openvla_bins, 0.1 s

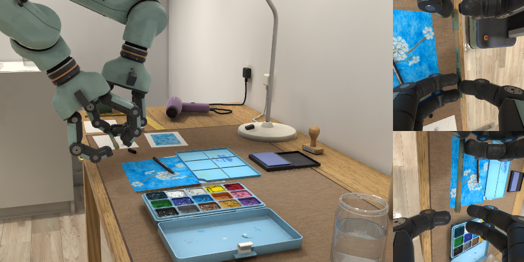R -160 36 953, 49 78 38, 82 -57 12, 25, tips 0 -25 158, 15 23 160, -15 23 160. L -201 4 1070, -31 94 16, -90 -24 -37, 0, tips 0 13 159, 15 -9 160, -15 -9 160. Camera 381, 2 -96 -26

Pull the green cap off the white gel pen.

127 127 131 128 128 128 31 128 133 125 128 125 126 128 124 126 128 128 128 128 128 128 1 128 128 128 128 128 128 128 128 128
